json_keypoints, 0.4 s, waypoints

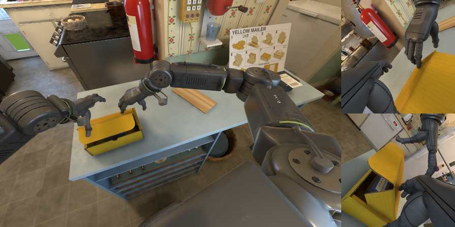R 525 -78 928, 21 7 -97, 22 97 12, 70, tips 13 1 105, 17 87 104, 3 78 105, -11 79 102, -23 79 90. L 515 52 964, 5 -9 -99, -86 51 -9, 81, tips 13 31 89, 18 -110 90, 3 -110 91, -10 -111 88, -26 -105 71. Base. Head -28 50. Camera 141 -36 1346, 55 -30 -78, -47 -88 1
{"right": {"points": [499.9, -86.8, 1045.1, 515.6, -121.7, 922.9, 535.0, -34.9, 933.4], "thumb": [12.7, 0.6, 104.9], "index": [17.2, 87.3, 104.3], "middle": [3.2, 78.2, 105.1], "ring": [-10.7, 78.7, 102.1], "little": [-23.3, 79.5, 89.7]}, "left": {"points": [508.4, 62.2, 1083.7, 471.9, 77.4, 959.8, 558.0, 26.2, 968.9], "thumb": [12.7, 31.4, 89.1], "index": [18.2, -109.7, 89.8], "middle": [3.4, -110.5, 91.2], "ring": [-10.2, -110.8, 87.8], "little": [-25.6, -104.7, 70.5]}, "base": [0.0, 0.0, 0.000], "head": [-0.490, 0.874]}

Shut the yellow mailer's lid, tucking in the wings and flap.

{"right": {"points": [525.7, -81.4, 1051.2, 524.2, -124.7, 931.4, 535.4, -39.4, 931.3], "thumb": [12.7, 0.5, 104.9], "index": [18.2, 79.5, 106.2], "middle": [3.2, 78.6, 105.1], "ring": [-10.6, 78.8, 102.1]}, "left": {"points": [501.1, 46.3, 1057.6, 445.4, 55.5, 940.4, 538.2, 16.9, 936.4], "thumb": [12.7, 23.9, 95.4], "index": [18.0, -102.3, 96.2], "middle": [3.4, -101.9, 97.6], "ring": [-10.2, -103.2, 94.2], "little": [-24.4, -98.9, 76.4]}}
